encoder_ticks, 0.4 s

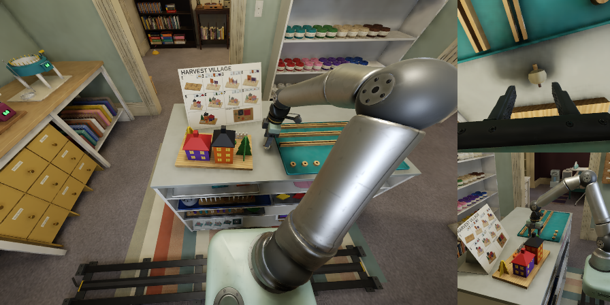R joints 41 25 40 109 -14 52 103, 507 -51 56, 1 8 -100, -99 14 0, 56. Torso joints 485. Base. Head -2 51. Camera 8 148 590, 62 -2 -78, -3 -100 0
2516,2334,2508,3291,1884,2634,3225,56,485,0,0,2048,2028,2634

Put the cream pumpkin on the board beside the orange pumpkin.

2353,2316,2433,3271,1711,2721,3415,56,485,0,0,2048,2027,2634
